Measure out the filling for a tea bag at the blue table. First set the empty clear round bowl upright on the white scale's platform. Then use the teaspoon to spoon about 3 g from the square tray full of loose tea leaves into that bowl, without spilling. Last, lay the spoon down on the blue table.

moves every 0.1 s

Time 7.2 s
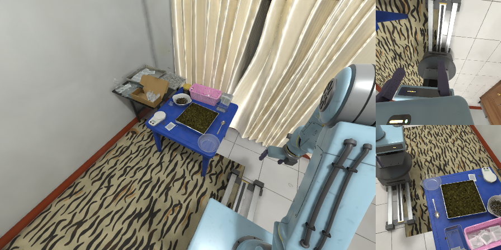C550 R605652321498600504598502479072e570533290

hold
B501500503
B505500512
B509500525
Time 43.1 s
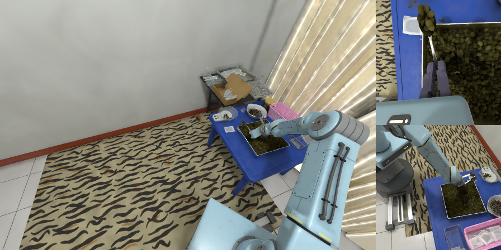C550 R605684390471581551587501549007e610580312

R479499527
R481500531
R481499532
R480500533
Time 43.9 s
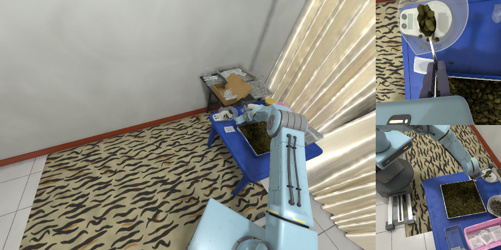C550 R588683417471581551587501549007e586593327

R496500506
hold
hold
hold
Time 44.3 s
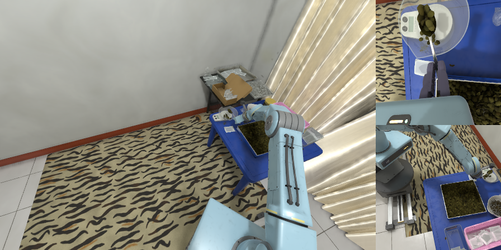C550 R587683418471581551587501549007e585594328

hold
R501498501501498489500
R503496502502496478500
R502494503502495473500
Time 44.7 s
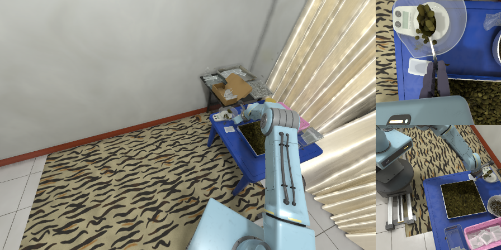C550 R588682419486584552583482552007e580591329

R504495503501495473500
R503494503502495473500
R503493503502495473500
R502493503502494473500
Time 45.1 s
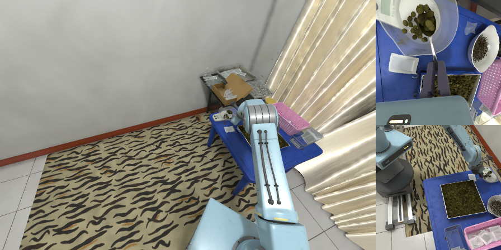C550 R589680420515583554565450557007e563588331

R502493503502494474500
R502493504503493474500
R501493504503492474500
R500493504503491475500
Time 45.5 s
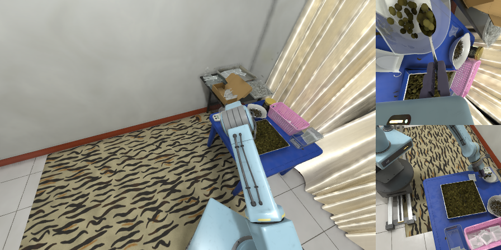C550 R590677421535572560539431560007e544592331

R500494503502490476500
R499493504502488476500
R498493504502487476500
R498494504502487477500
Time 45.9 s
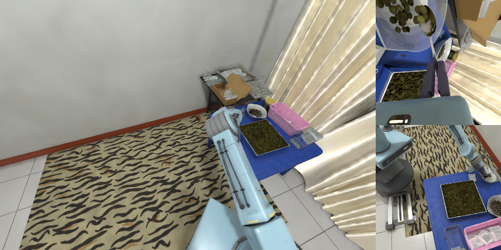C550 R590674423547555569502421562007e532599330

R497495504502486477500
R497495504502485478500
R497495504502485478500e486520498
R497495504502485478500
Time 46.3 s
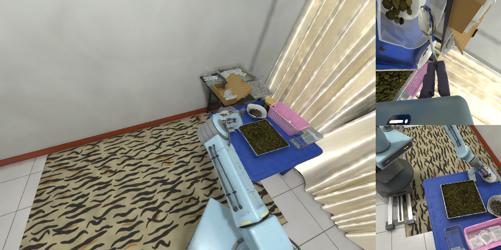C550 R588672425545535582459427554007e525606329

R496495504501485479500
R497495503501487481500
R498497502501491486500
R498499501
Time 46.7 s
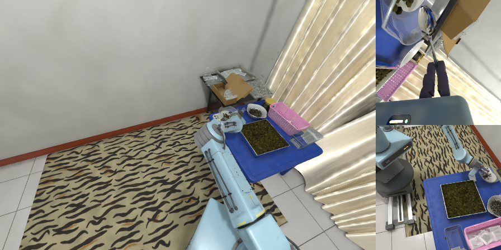C550 R587670426538524589435439545007e522613329

R500499500501501501500
R503501497502509514500
R505503494504516525500
R505503493504519529500
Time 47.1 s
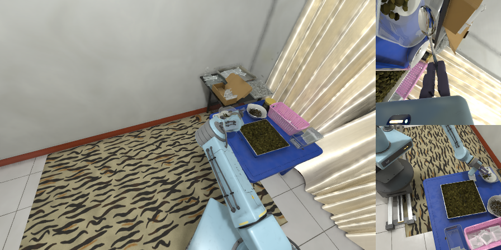C550 R588670425543528585452427549007e523609329

R505505493503519531500
R505505493503517532500
R504507494502515531500
R504508495502513533500
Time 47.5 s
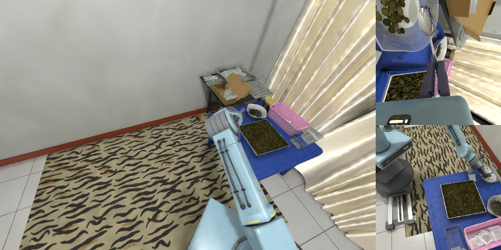C550 R590673422546549574509415551007e532598330

R503508495502511533500
R503507495502510535500
R501506496502509532500
R502502499502505520500
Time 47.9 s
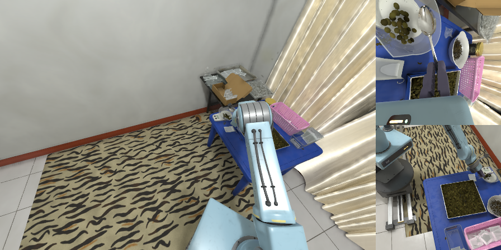C550 R591676420529565570555429543007e556585330

R500501500501501508500
hold
hold
R498503481498505509500
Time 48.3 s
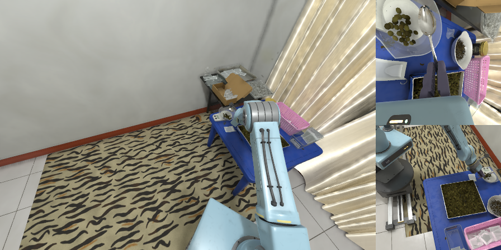C550 R591676420527566570557430543007e561584329

R495506461496510519500
R494506453496512524500e539471484
R493508453495512525500
R493507453495512525500
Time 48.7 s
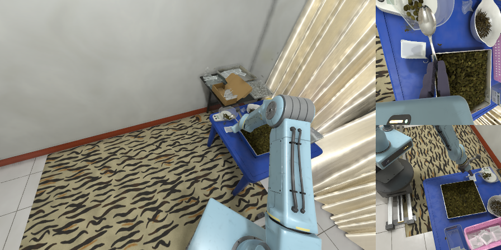C550 R588679403515576563582454535007e576573323

R493507454495512525500
R492507455496511524500
R493509457496510522500
R494515462497508518500
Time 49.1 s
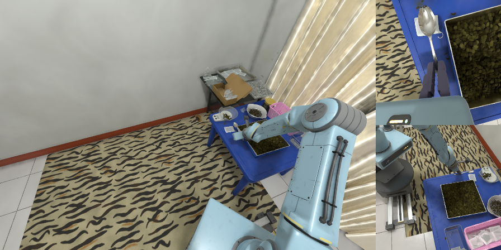C550 R585682382496583556597491521007e598570313

R495522470498506513500
R496529478
R498532485499501502500e515527503
R499531492e508526506
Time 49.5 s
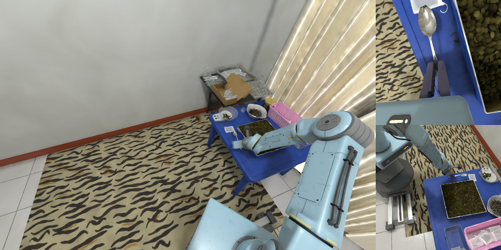C550 R584694373491583555599500517007e611580311

R500525496e507523505
R500514499e504513503
Re501504501
hold
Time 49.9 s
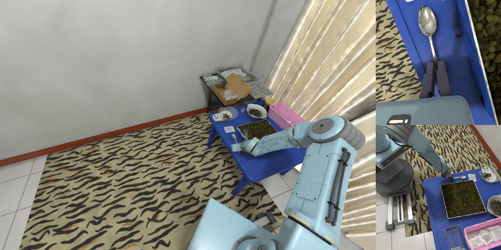C550 R584699373491583555599500517007e613586312

hold
hold
R500502500
R500504500
R500500500
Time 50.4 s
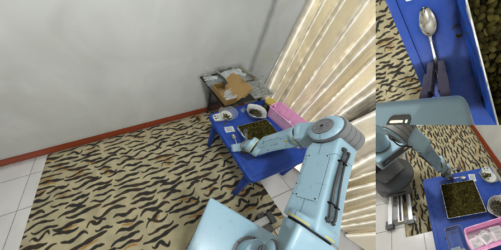C550 R584700373491583555599500517007e613587312

hold
hold
hold
hold
hold
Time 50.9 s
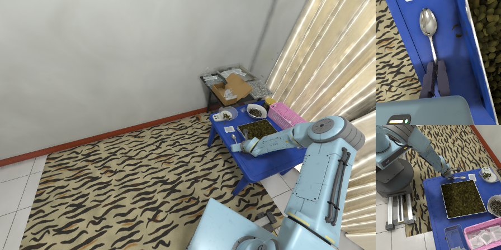C550 R584700373491583555599500517007e613586312

R500500500500500500522
R500500500501500501500
hold
R501500500
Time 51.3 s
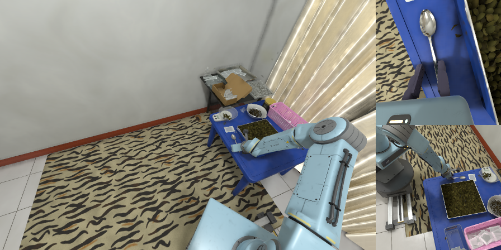C550 R584700373490583555599500517029e614587312

R501500500
R502500500
R502497500
R501485500
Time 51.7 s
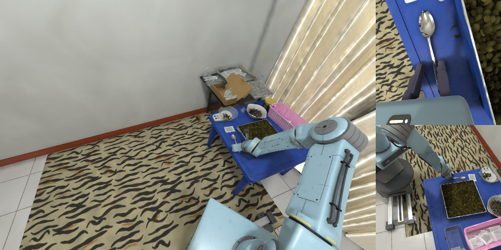C550 R585698373490583555599500517029e614587311

R501470498
R501460495500501500500
R502455491
R502453490
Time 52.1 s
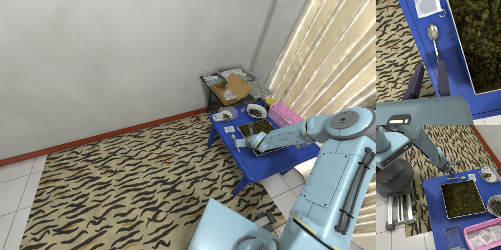C550 R585681370491583556599500516029e612571306

R502456490
R500473494
R500490498
hold
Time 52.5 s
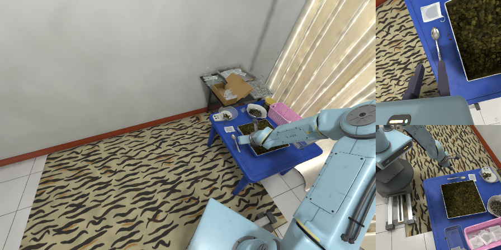C550 R585671368491583556599500516029e609560299

hold
hold
hold
hold
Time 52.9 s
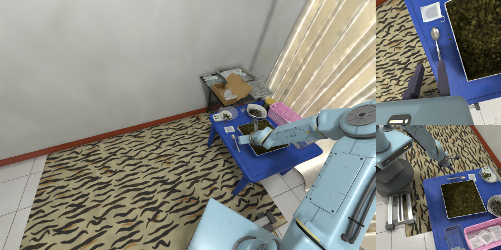C550 R585671368491583556599500516029e609560300

hold
hold
hold
hold
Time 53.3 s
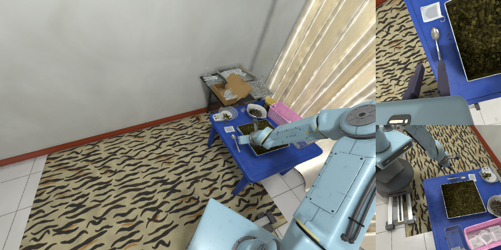C550 R585671368491583556599500516029e609560300

done
